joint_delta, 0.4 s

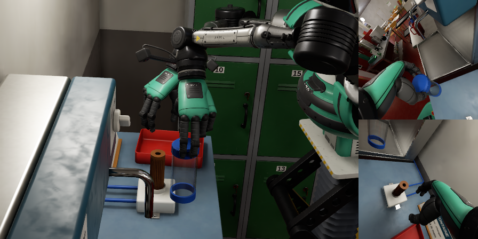R joints 78 53 -74 120 -117 66 -146, 466 -83 199, -1 0 -100, 83 56 -1, 62, tips 15 8 124, 24 86 126, 6 85 125, -10 40 66, -21 39 60. L joints 138 29 -128 104 106 -103 149, 446 197 294, 0 0 -100, 3 -100 0, 49, tips 15 -15 125, 26 -79 126, 6 -79 125, -10 -43 56, -22 -42 51. Torso joints 287. Base. Camera 614 1205 885, -13 -88 -46, -99 12 5

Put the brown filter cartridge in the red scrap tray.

R513360476399513477423501t500499500i500500500m500500500r500500499l500500500 L500499502500501500500485t505455483i495527493m501524492r500500500l501501501 B500500500
